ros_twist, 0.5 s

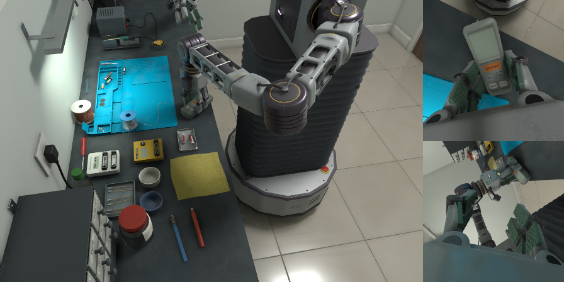R 445 -80 985, -2 94 -33, -66 -26 -70, 72. L 463 145 792, -1 0 -100, -65 76 1, 49. Camera 565 1044 1573, -12 -66 -74, -98 18 0

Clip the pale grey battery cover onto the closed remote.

right_twist: {linear: {x: 0.000, y: 0.000, z: 0.000}, angular: {x: 0.00, y: 0.00, z: 0.00}}
right_gripper: {position: 0.072}
left_twist: {linear: {x: 0.001, y: 0.000, z: -0.003}, angular: {x: 0.00, y: 0.02, z: 0.00}}
left_gripper: {position: 0.040}
